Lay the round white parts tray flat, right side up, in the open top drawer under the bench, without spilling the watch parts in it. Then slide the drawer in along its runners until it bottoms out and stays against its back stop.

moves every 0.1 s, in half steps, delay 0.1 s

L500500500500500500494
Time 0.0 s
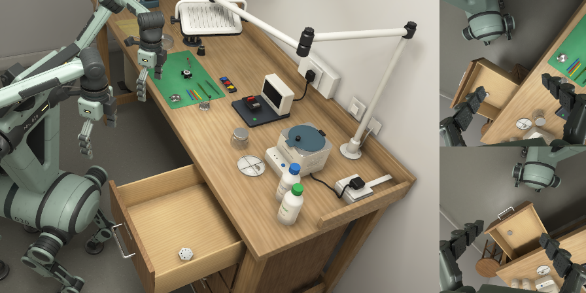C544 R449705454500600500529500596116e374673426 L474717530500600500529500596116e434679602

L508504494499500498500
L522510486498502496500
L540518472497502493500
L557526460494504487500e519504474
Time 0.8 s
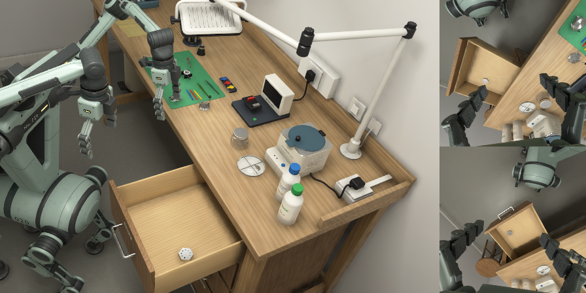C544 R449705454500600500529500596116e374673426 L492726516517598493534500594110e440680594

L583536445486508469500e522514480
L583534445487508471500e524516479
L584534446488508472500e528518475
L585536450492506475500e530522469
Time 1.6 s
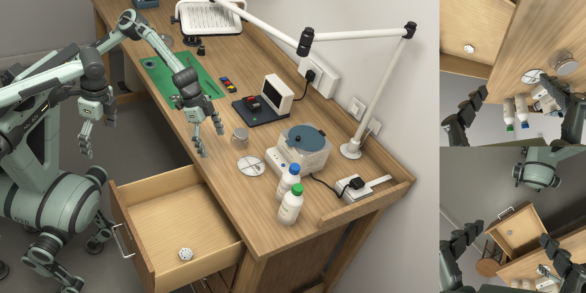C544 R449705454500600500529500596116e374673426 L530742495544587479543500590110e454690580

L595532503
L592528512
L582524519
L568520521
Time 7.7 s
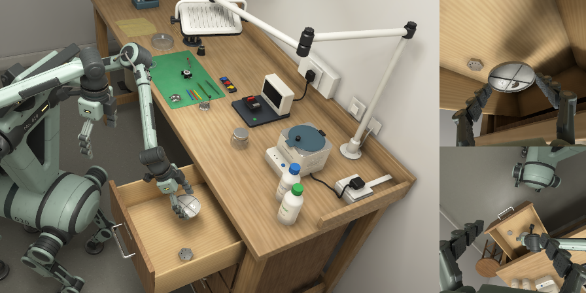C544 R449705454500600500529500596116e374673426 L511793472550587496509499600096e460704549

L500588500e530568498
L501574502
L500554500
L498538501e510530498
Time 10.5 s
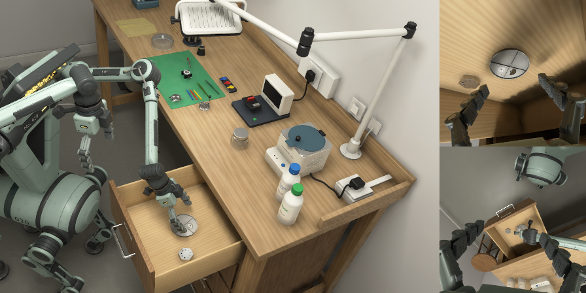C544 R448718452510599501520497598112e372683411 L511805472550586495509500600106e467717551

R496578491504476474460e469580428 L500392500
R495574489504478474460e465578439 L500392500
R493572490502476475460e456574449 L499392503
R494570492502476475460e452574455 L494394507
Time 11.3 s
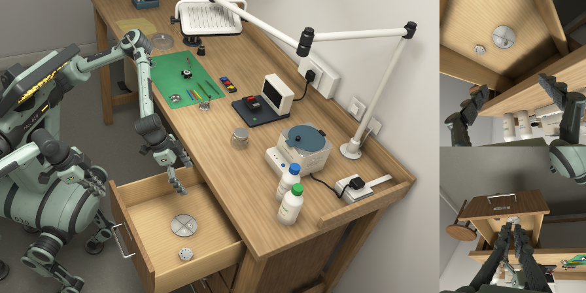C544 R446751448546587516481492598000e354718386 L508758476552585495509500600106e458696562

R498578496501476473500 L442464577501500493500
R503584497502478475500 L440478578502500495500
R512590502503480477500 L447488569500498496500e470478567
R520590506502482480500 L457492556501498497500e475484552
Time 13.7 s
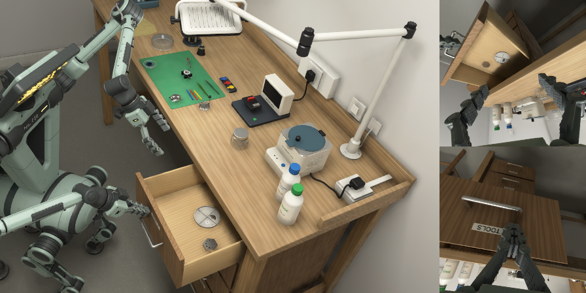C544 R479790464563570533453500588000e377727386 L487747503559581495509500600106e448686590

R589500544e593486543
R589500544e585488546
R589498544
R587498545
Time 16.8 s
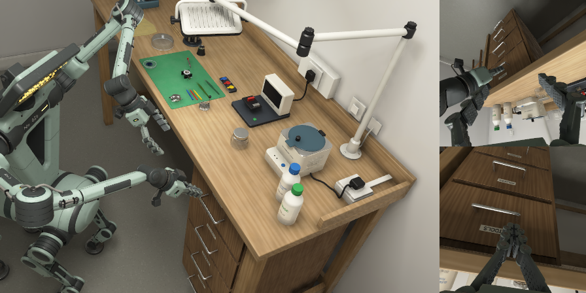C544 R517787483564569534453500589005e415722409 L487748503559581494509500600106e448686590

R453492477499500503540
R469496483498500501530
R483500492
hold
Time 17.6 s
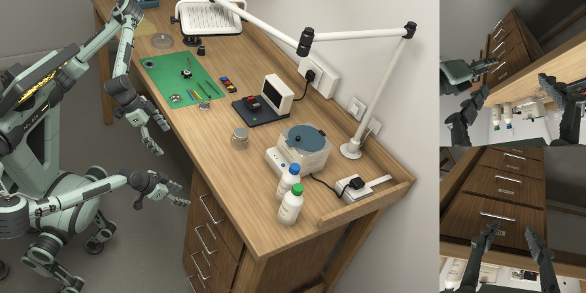C544 R506785477564569533454500589060e406721401 L487748503559581495509500600106e448686590

hold
hold
hold
hold
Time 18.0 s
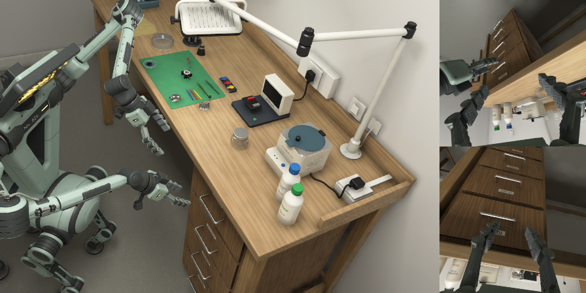C544 R506785477564569533454500589060e406721401 L487748503559581495509500600106e448686590

done
